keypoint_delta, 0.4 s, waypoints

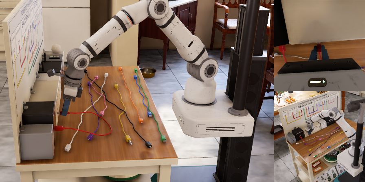R -265 660 1402, -26 97 -3, -14 0 99, 14. Base. Camera 1471, 1 37 93, 100 -3 0

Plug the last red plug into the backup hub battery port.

R482500498494499513497499485 B500500500
